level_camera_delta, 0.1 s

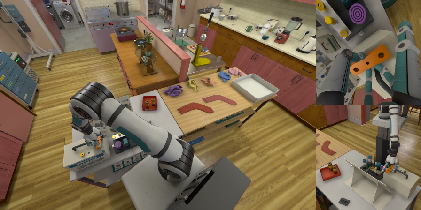R -446 840 352, 0 100 0, -92 0 -40, 36, tips 0 -25 146, 101 -33 139, 15 22 146, -15 21 146, -101 -32 139. Base. Camera 1018, 0 77 64, 100 0 0

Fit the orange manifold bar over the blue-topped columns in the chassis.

R517479507500500500485t500516492i496501502m494490495r506488494l500500500
